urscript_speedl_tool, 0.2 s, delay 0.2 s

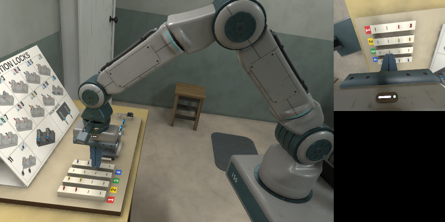R -134 490 557, 0 100 0, -100 0 3, 0. Base. Camera 1390, 7 47 88, 99 -14 0

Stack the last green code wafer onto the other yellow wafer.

speedl(in_tool([-0.218, -0.024, -0.024, 0.00, 0.00, 0.00]), a=5)
rq_move(255)
set_base([0.000, 0.000, 0.00])
